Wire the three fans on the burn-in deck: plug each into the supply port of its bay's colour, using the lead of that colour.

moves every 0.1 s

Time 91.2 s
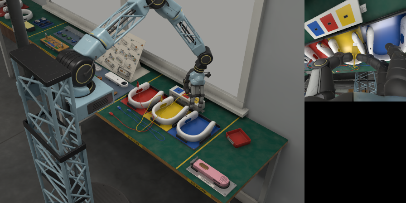C539 R565840686475597497543508410008t500482659i530594676m500513661r470594676e508683671

R506511516489479502500e473545546
R505514515488480502500e472550543
R504520511489483502500e476554536
R503526508491487503500e485553524
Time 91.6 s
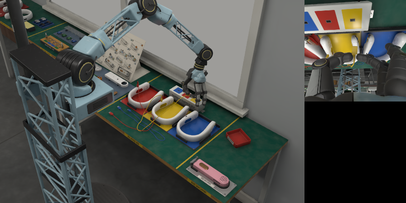C539 R567847691476594474566497425008t500482659i530594676m500513661r470594676e497705689

R501525504494492502500
R500519501497496501500t500507496m500490495
R500510500t500505497m500494497
hold
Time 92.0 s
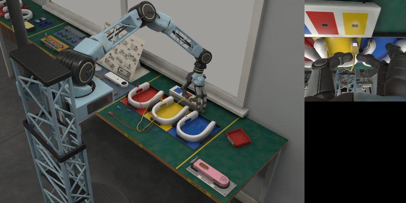C539 R567854692476592469570495429008t500482659i530594676m500513661r470594676e496717692

R500500500501500500500
Ri500501500
hold
hold
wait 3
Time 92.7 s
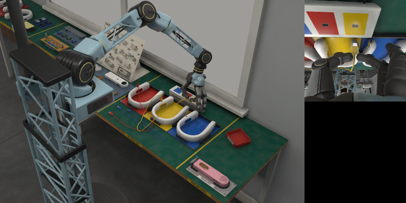C539 R567854692476592469571495429008t500482659i530595676m500513661r470594676e496716692

R501508500
R501515500
R500515500
R500510501
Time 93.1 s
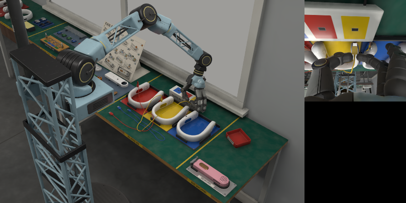C539 R567858692475592469571495429008t500482659i530595676m500513661r470594676e498720692

R502505502
R505502504
R507501506502499498500
R506500507503499497500
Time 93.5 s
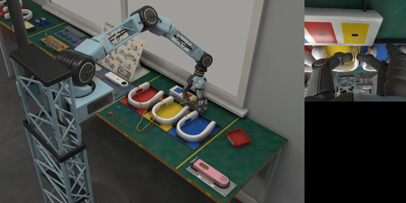C539 R569860693477592470571495430008t500482659i530595676m500513661r470594676e498722692

R505499506504500496500
R505500505504500496500
R504500503503500496500
R502500503502500498500
